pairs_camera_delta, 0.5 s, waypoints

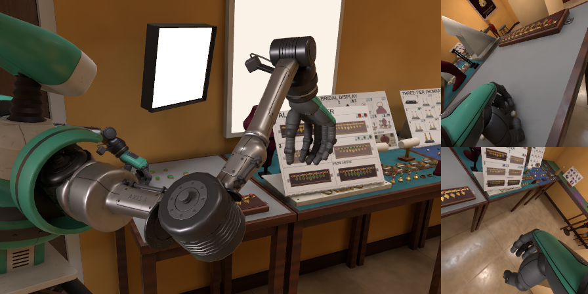R 158 20 792, -15 97 18, 69 -3 72, 36, tips 15 21 124, 21 72 125, 4 72 125, -12 73 122, -27 75 109. L -306 149 1471, 5 95 29, -98 0 18, 12, tips 18 -28 107, 17 -66 108, 6 -43 74, -10 -40 66, -21 -39 59. Base. Camera 600, 2 -95 -31

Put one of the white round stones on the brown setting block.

R: position x=+0 y=+0 z=+0 grip=-1 thumb thumb_x=+0 thumb_y=+0 thumb_z=+0 index index_x=+0 index_y=+1 index_z=+0 little little_x=+0 little_y=+0 little_z=+0 | L: position x=+0 y=+1 z=+1 rotation rx=+0.1 ry=-0.1 rz=-0.1 grip=-8 thumb thumb_x=+0 thumb_y=-5 thumb_z=+0 index index_x=+1 index_y=+5 index_z=+0 middle middle_x=+0 middle_y=+0 middle_z=+0 ring ring_x=+0 ring_y=+0 ring_z=+0 little little_x=+0 little_y=+0 little_z=+0 | base forward=+0 left=+0 turn_left=+0.0
